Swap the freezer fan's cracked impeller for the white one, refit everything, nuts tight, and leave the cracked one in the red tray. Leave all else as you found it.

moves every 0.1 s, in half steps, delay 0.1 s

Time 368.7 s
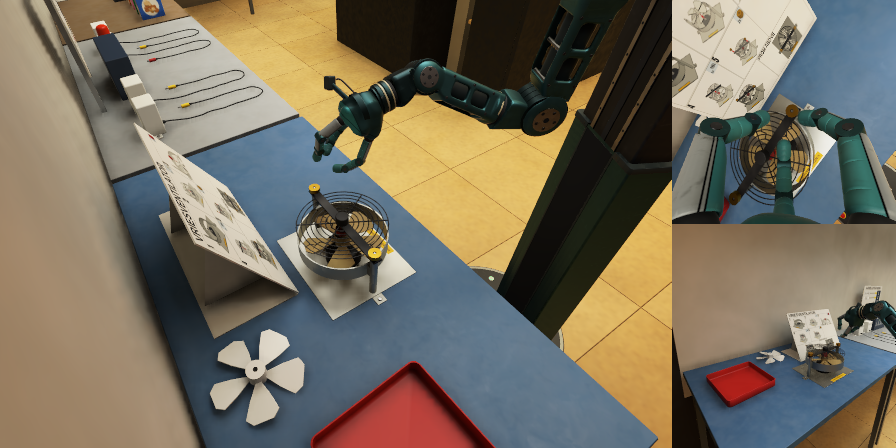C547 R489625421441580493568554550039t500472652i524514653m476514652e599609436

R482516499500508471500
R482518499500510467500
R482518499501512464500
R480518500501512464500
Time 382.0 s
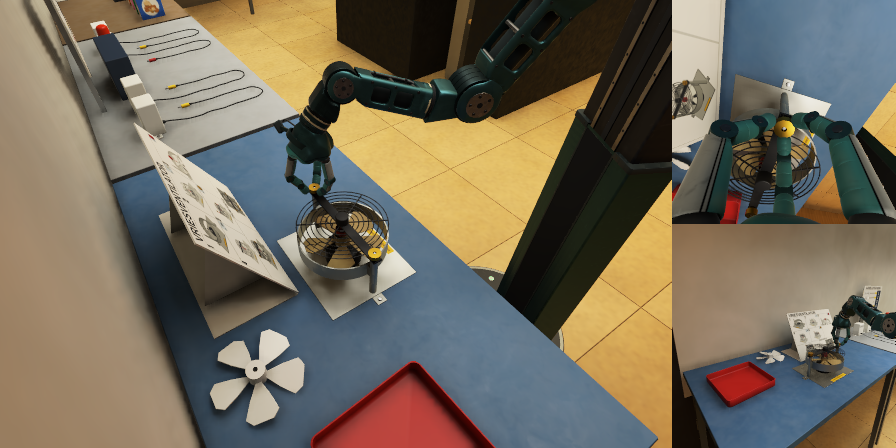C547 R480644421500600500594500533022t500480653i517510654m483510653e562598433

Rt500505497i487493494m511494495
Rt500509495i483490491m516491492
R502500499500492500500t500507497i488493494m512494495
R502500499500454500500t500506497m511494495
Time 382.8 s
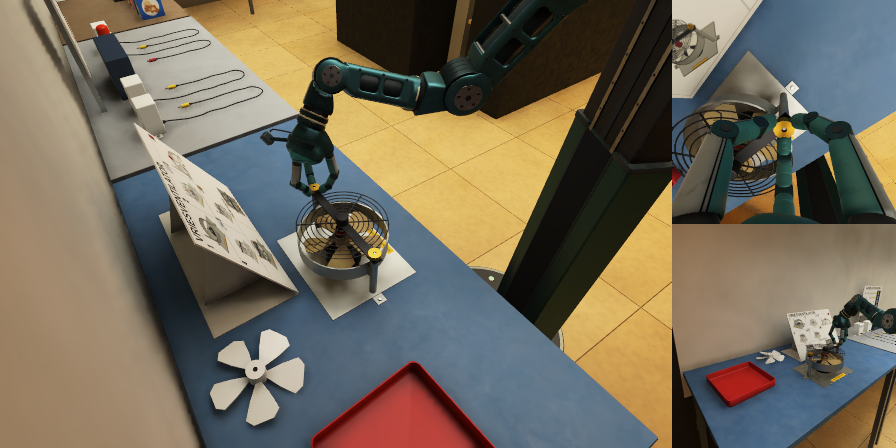C547 R480644421500600500558500581020t500481652i516509653m484509653e557595435

R500500500500382500500t500510495i484492491m515492492
R501500502499382498500m515492492
R500500500499390498500t500507497i488494494m511494494
R500500500499428498500t500502499i496498498m504498498
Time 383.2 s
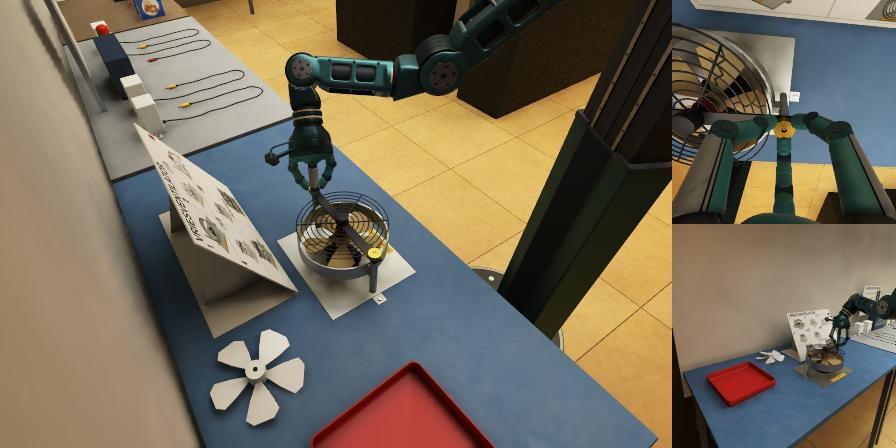C547 R480644421500600501479499598019t500482652i516509653m485509652e545585437

R500500500499478498500t500499500i501500500m499500500
R500500500500540500500t500498500i501501500
R499500503501588502500t500498500i502501500m499501500
R501500502500612500500t500498500i502501500m498501500
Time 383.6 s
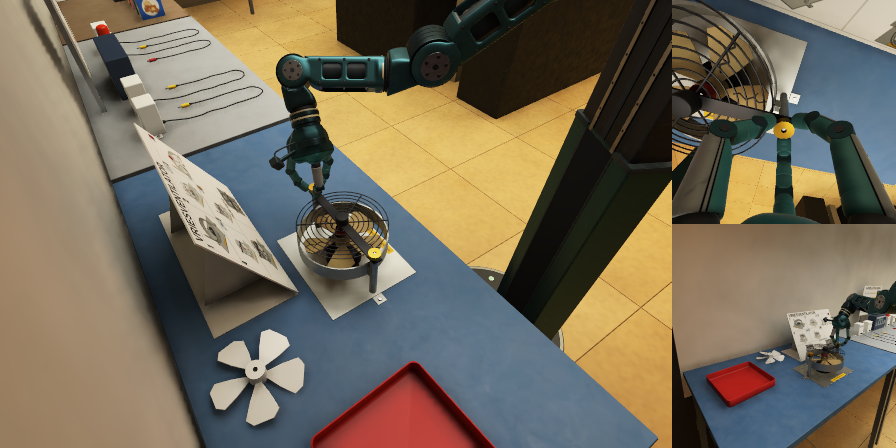C547 R480645421500600501477499597023t500480652i517510653m483510653e540580437

R502500499498618501500t500495500i506503500m495503500
R501500497499618503500t500494500i505503500
R501500497501618502500t500501501i496498500m503498500
R499500498500618500500i495497500
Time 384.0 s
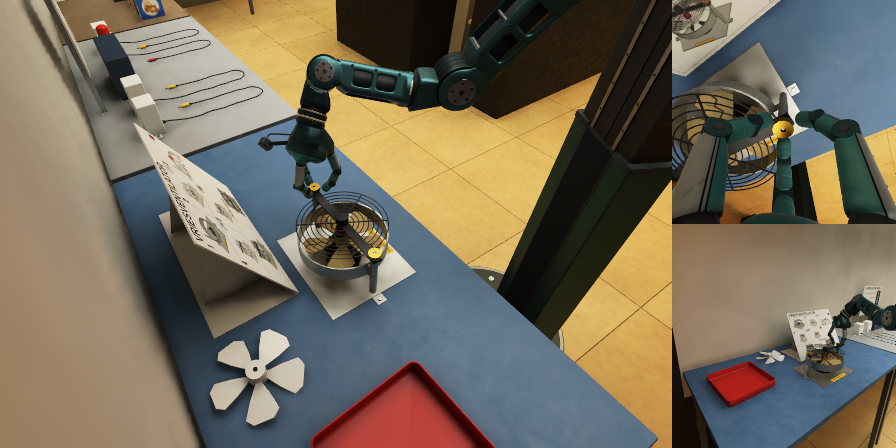C547 R480644421500600500557500582034t500474652i522513653m479512653e554593436

R499500498501608502500t500504500
R500500500501570502500t500506499i494497499m505497499
R500500500501522502500t500506499i494497499m501500499
R500500500500460500500t500505500i498499499
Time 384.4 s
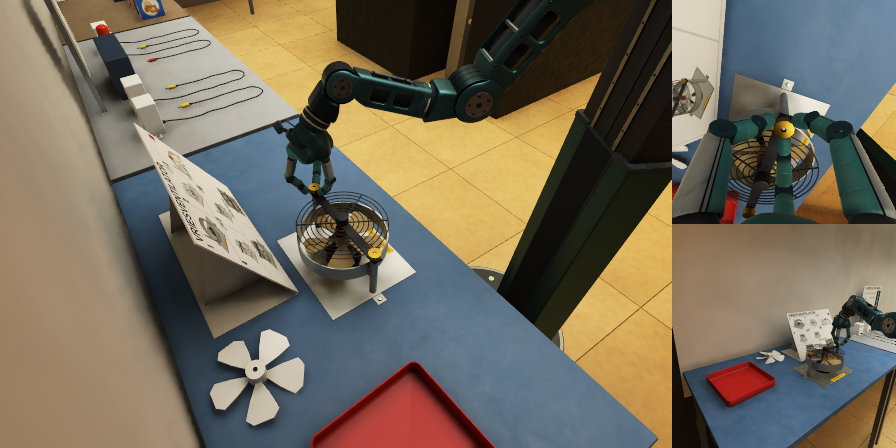C547 R480644421500600500594500534022t500480652i516510653m483510653e561598433

R500500500500412500500t500501499i495497497m505497498
R502502499500388500500t500505497i490494494m511494495
R502502499500384500500t500510495i485492492m516491492
R500500500499382498500t500511495i485492492
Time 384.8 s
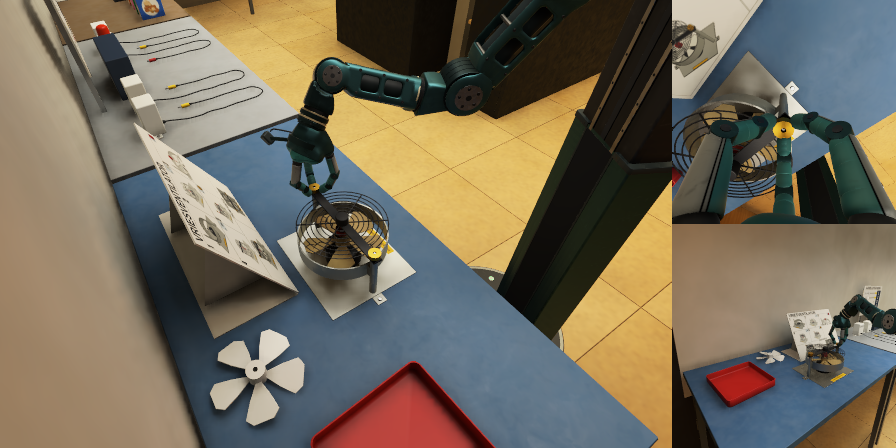C547 R480645421500600501558500581020t500481652i515509653m484509652e558595435

R500500500499382498500
R500500500500382500500
R500498500500390500500t500507497i489494495m511494495
R502498499499428498500t500502499i496498498m504498498
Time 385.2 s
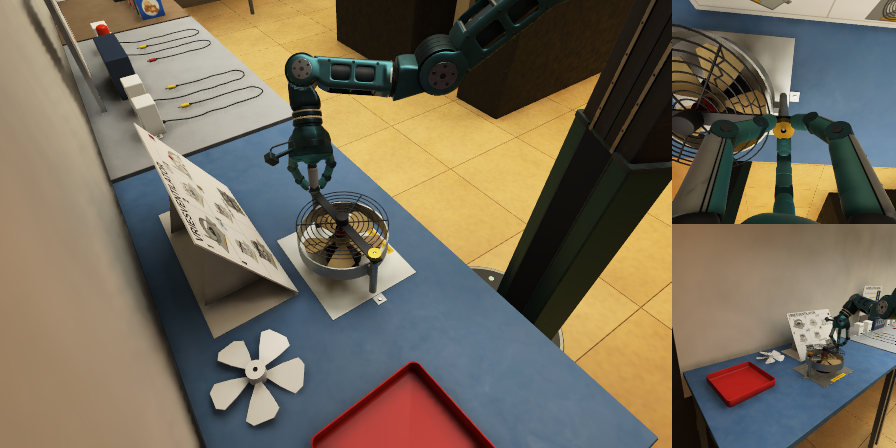C547 R480645421499600501479499598019t500481652i515509652m484509652e544585437

R500498500499478498500t500499500i501500500m499500500
R500500500500540500500t500498500i501501500
R500500500500588500500t500498500i502501500m499501500
R503500501500612500500t500498500i502501500m499501500
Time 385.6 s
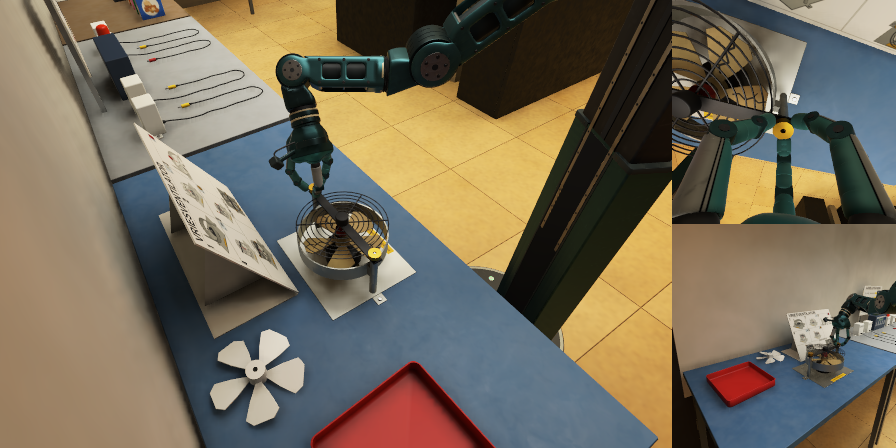C547 R480645421500600500477500597023t500480652i517510653m483510653e540580437

R502500499500618500500t500495500i505503499m495503499
R501500497501618502500t500497500
R501500497501618502500t500503500i497498500m503498500
R500500500501616502500t500504500i497498500m503498500
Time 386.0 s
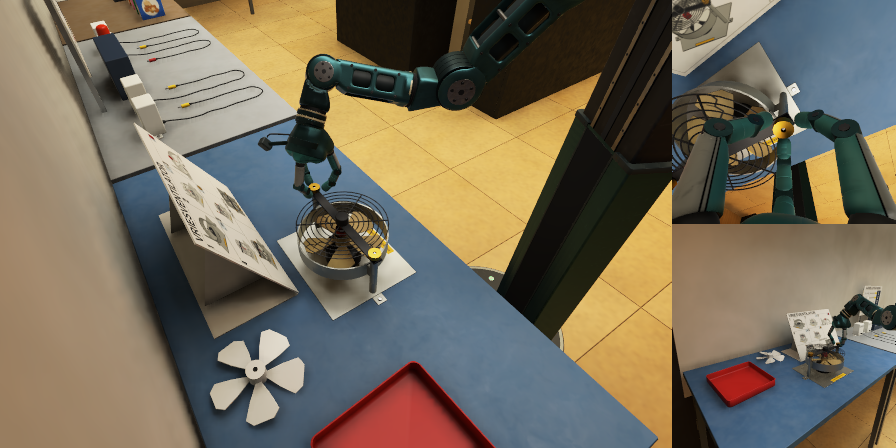C547 R480644421501600501557499582032t500476652i521512652m479512652e554593436

R500500500499608503500t500504500
R499500498499572503500t500504500i496497500m504498500
R499500498501532502500t500499500m504498500
Ri501500500m504498500
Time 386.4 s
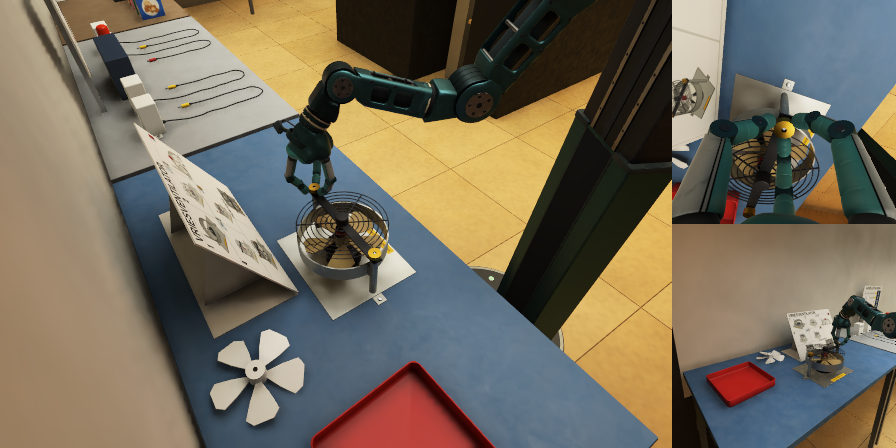C547 R480644421500600500594500534023t500480652i517510653m483510653e562598433

Rt500503499i496498498m503498498
Rt500508497i491495495m508495495
Rt500512495i486492492m513492492
R500500500500492500500t500507497i490494495m509495495
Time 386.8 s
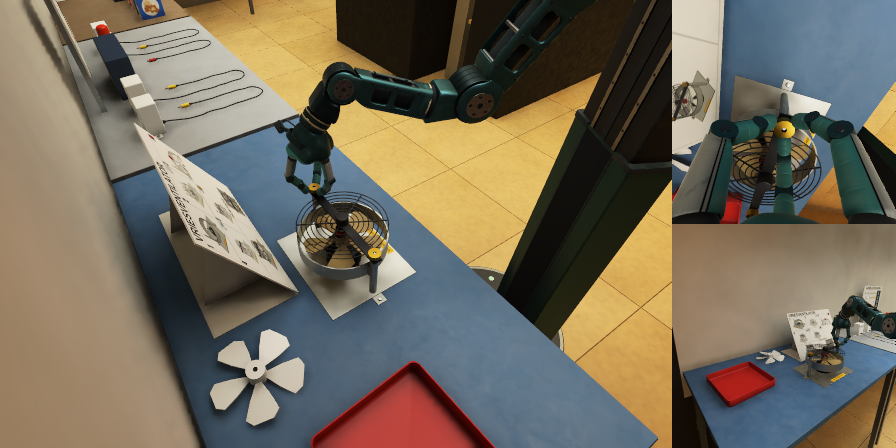C547 R480644421500600500595500532021t500482652i516509652m484509652e562598432

R502500499499454498500t500506498
R503500501499412498500
R500500500500388500500i490494495m509495495
R500500500500382500500t500508497i489494495m511494495
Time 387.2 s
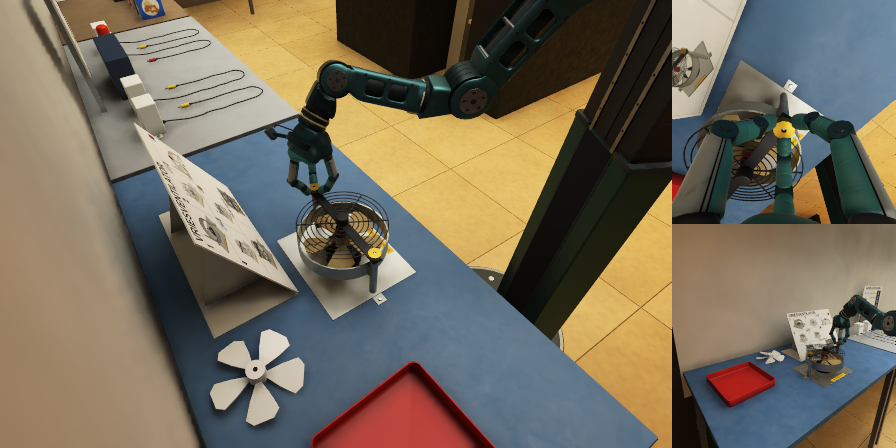C547 R480645421500600500574500568020t500482652i516509652m484509652e559597434

R500500500500382500500t500509496i487493494m512493494
R500500500499382498500m513493494
R501500502499382498500t500509496i486493493
R500500500499390498500t500507497i490495495m510495495
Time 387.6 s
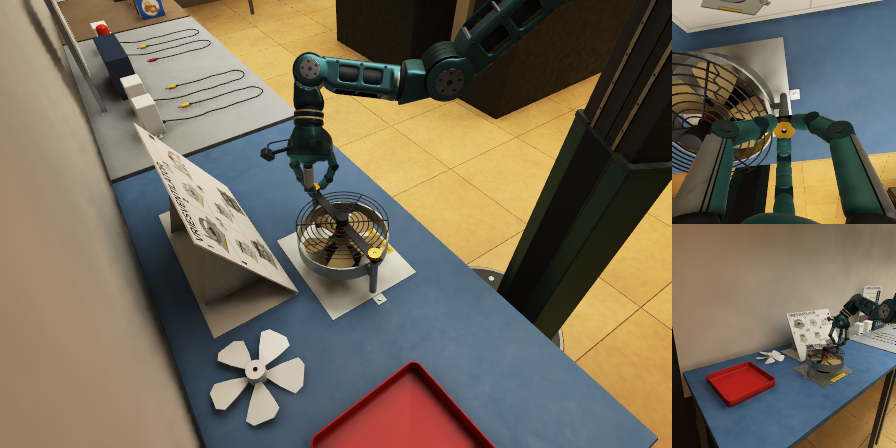C547 R480645421500600501499499600020t500482652i516509652m484509652e548588437

R500500500500428500500t500502499i497498498m503498498
R500500500500478500500t500499500i501500500m499500500
R501500502500540500500t500498500i501501500
R501500502500588500500t500498500i502501500m499501500
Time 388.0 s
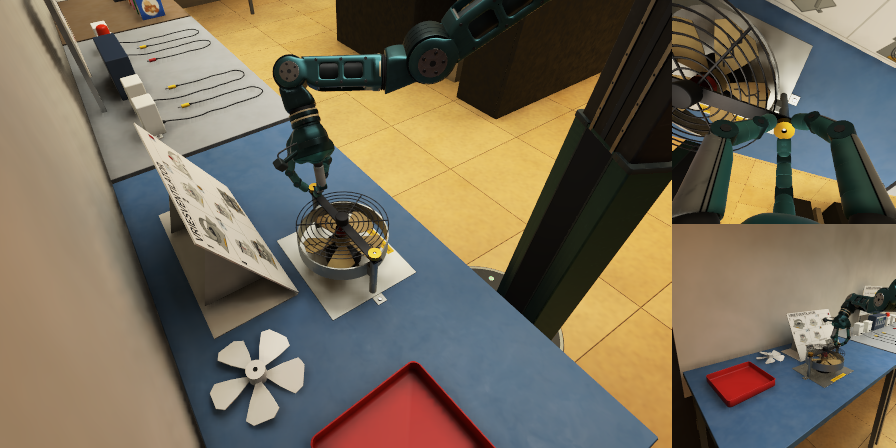C547 R480644421500600500462500592022t500481652i517510652m483510652e539578436

R501500502500614500500t500498500i502501500m498501500
R502500499500618500500t500496500i503502500m496502500
R501500497498618501500
R501500497499616503500t500499500i498499500m502499500
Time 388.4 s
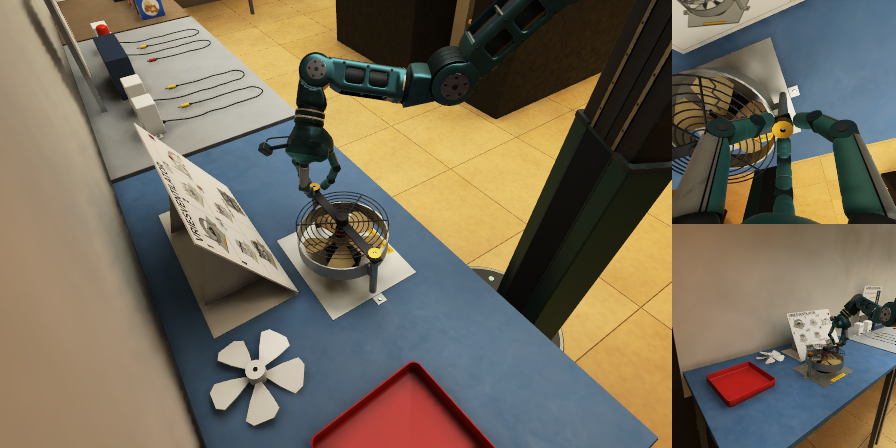C547 R480644421501600501538499592028t500477652i519511652m480511652e551590437

R500500500501616502500t500499500i496498500
R499500498501608502500
R499500498501572502500i496498500m504498500
R499500498500524500500i496498500m504498500
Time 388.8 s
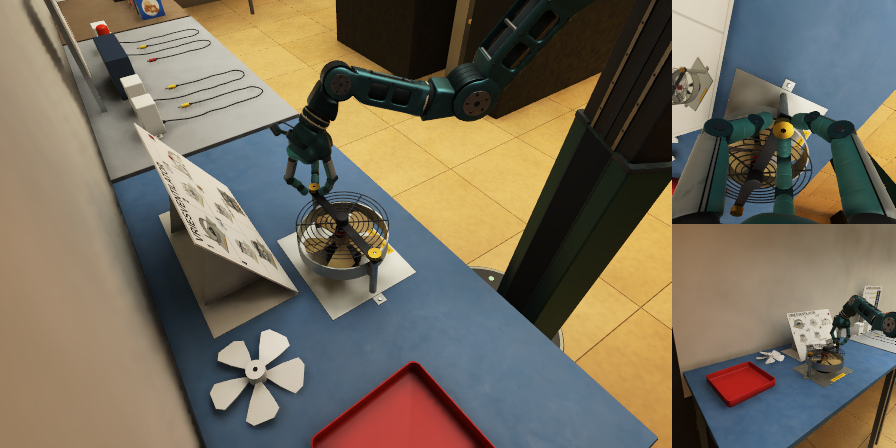C547 R480644421500600500592500539026t500476652i517510652m482510652e561597433

R502502499502460499500t500501500i497498499m502499499
R500502500502412499500t500505499i493496496m506497497
R500502500500388500500t500509497i488493493m511494494
R497498499497382499500t500509496i487492492m512493493
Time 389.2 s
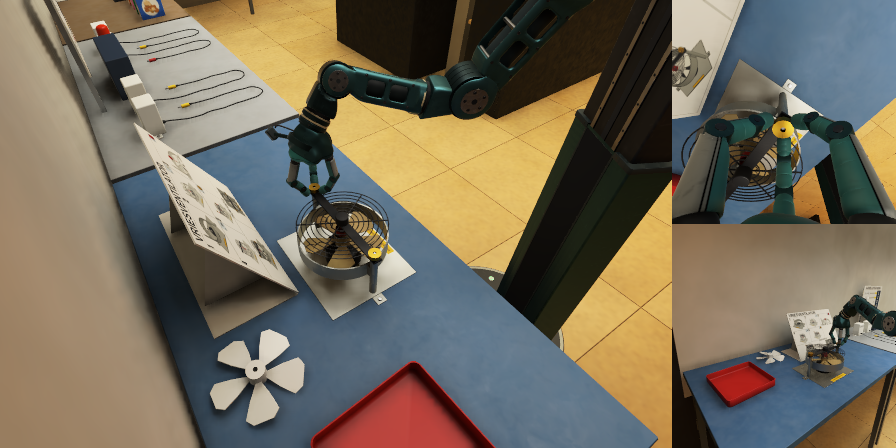C547 R481645421500600501574499567022t500478652i516509652m484509652e560597434

R497498499497382499500
R497498499500382500500m511494494
R497498497500382500500
R498496496499388498500t500505498i491495495m508495496
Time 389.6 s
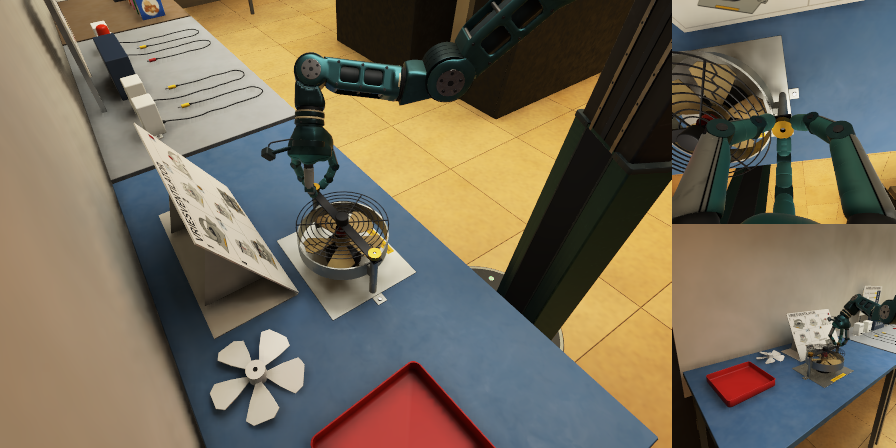C547 R480645421499600501500499600020t500479651i515509651m485509651e549588437

R498496496497426497500t500502500i497498499m503498499
R498498496499476498500t500499500i501500500m499500500
R499498498500540500500t500498500
R501498497500588500500t500498500i502501500m499501500
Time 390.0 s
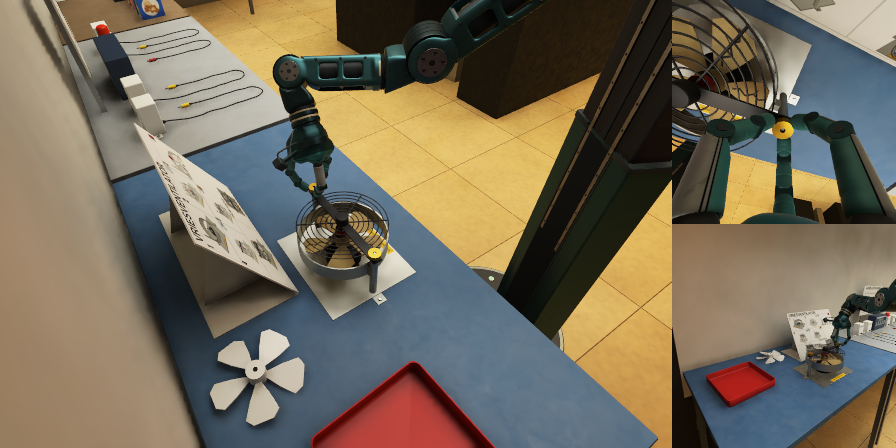C547 R480645421500600500462500593023t500478651i516509652m483510652e539578437

R504500498500612500500t500498500i502501500m500500499
R502500499500616500500t500499500i502501500
R502500499500618500500t500501500m500500499
R500500500500618500500t500500502i499499501m498501501
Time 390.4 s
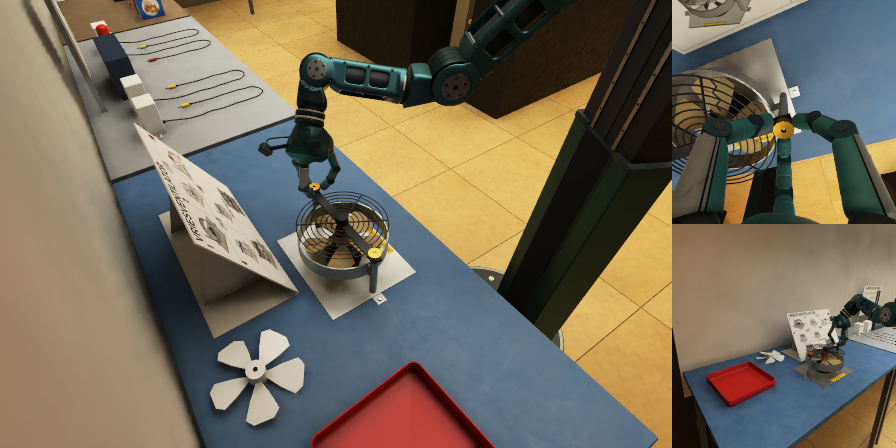C547 R480644421500600501538499593026t500477651i518510652m482510651e551590437

R502502499500618500500t500502501i497498500
R501500497501608502500t500503501i497498500
R499500498501570502500t500505500i496498500
R499500498501530502500t500505500i501500500
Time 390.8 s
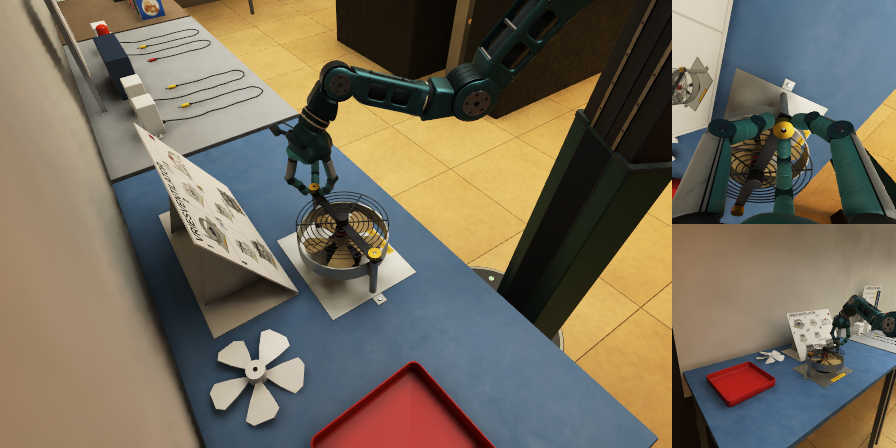C547 R480644421500600500592500539025t500479652i517510653m481511652e561597433

Rt500505500
Rt500502499i495497498m503498499
Rt500505497i489494495m508495496
Rt500508495i485491493m512493494
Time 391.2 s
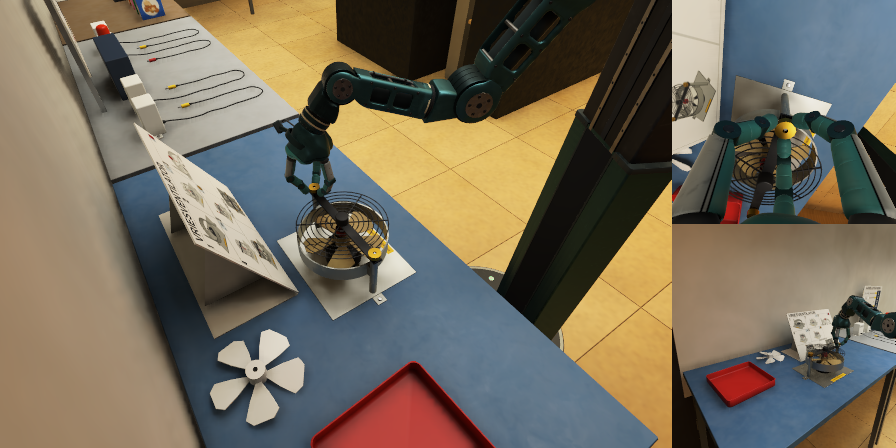C547 R480644421500600500594500533022t500482653i517510653m482511652e562598432

R503500501500492500500t500509496m511494495
R503500501500454500500t500510496i485492493m511494495
R503500501499412498500i485492492
R503500501499388498500
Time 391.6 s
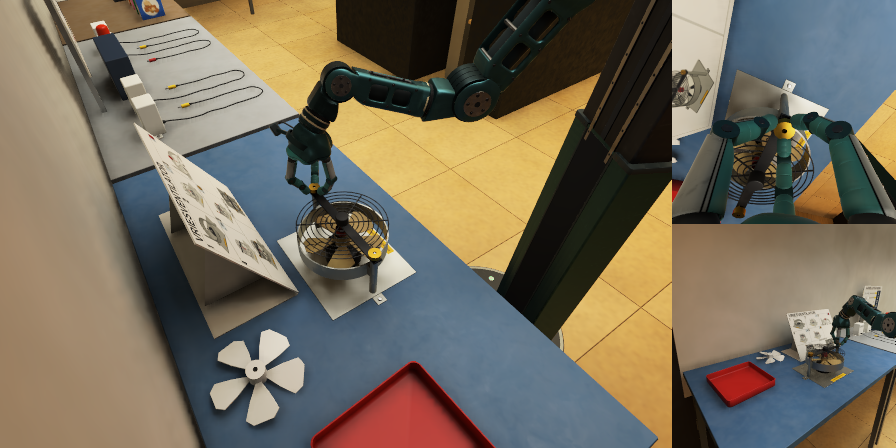C547 R480645421500600501586500551020t500482652i515509652m483510651e561598433

R503500501500382500500
R503500501500380500500
R501500502499380498500
R501500502499380498500
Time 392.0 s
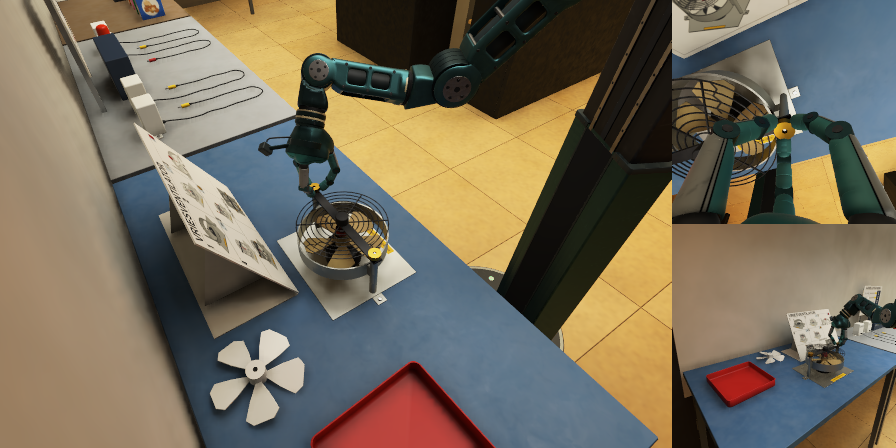C547 R480644420499600501521499598019t500482652i515509652m484510651e552591437

R501500502499388498500t500507497i489494495m508496497
R501500502499428498500t500502499i496498499m503498499
R501500502499476498500t500499500i501500500m499500500
R499500503499538498500t500499500i501501500
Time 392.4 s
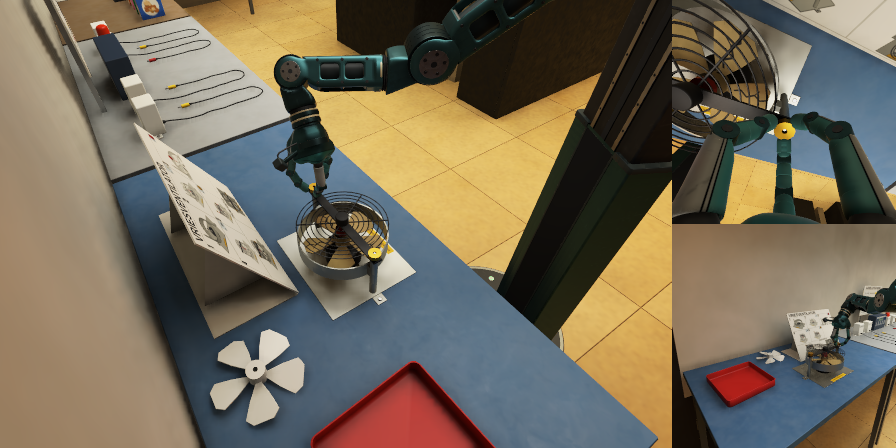C547 R480644420499600500459500591021t500482652i516509653m483510652e539579437

R499500503500588500500t500498500i502501500m499501500
R501500502500614500500t500498500i502501500m498501500
R502500499500616500500t500495500i505503500m496503500
R502500499500616500500t500494500
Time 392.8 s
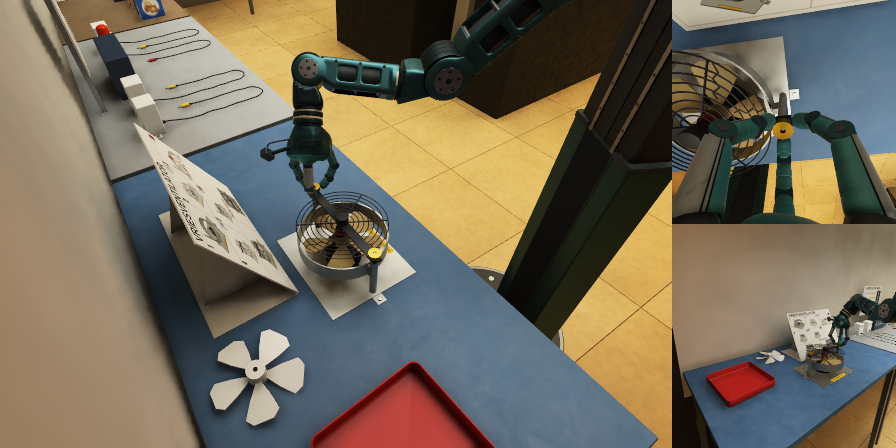C547 R480644421500600501518499598026t500479652i518510653m481511652e547587437

R502500499501618502500t500503500i496498500m501499501
R502500499501618502500t500505500i495497500
R501500497499610503500t500505500
R499500498499572503500t500505500i495497500m504497500
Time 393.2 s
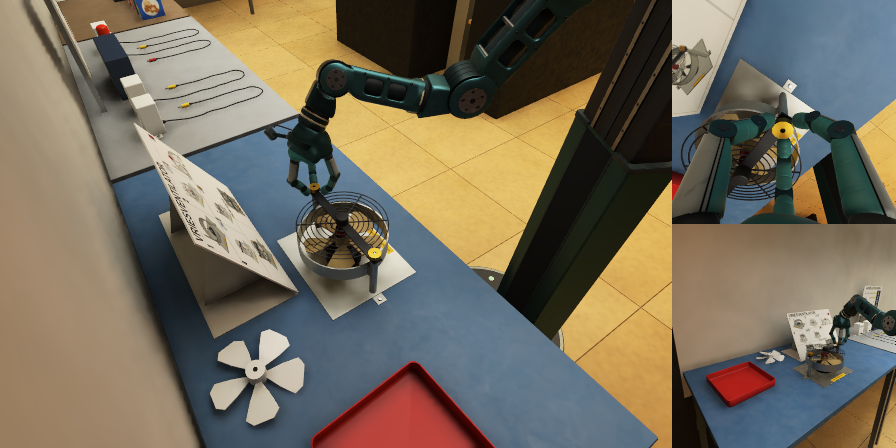C547 R480644421501600500585499553025t500479653i517510653m481511653e559596434

R499500498501522502500t500500499i499499500m505497500
R502500499502460499500t500499500i499499499
R502500499501412497500t500504498i494497497m503498498
R500502500499388498500t500509497i488493494m507496496
